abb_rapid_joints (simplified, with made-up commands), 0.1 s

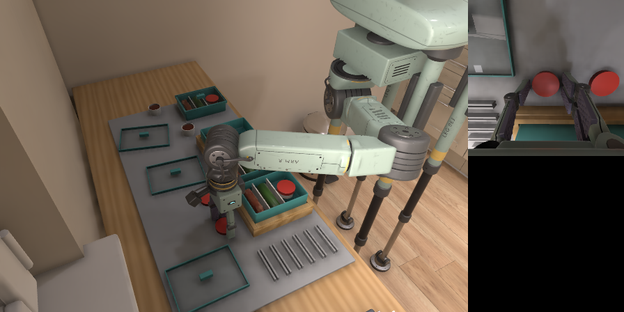R joints -71 106 85 99 73 92 -30, 703 167 28, 0 0 -100, 1 -100 0, 55. Torso joints 572. Base. Camera 897 640 715, -31 -67 -67, -90 43 0
MoveAbsJ [-70.7,106.0,85.4,99.1,73.4,91.8,-29.8], v10, fine, tool0;
g_MoveTo 55.2;
Set_torso [572.0];
Set_base [0.0,0.0,0.0];

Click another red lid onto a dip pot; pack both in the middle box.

g_MoveTo 38.2;
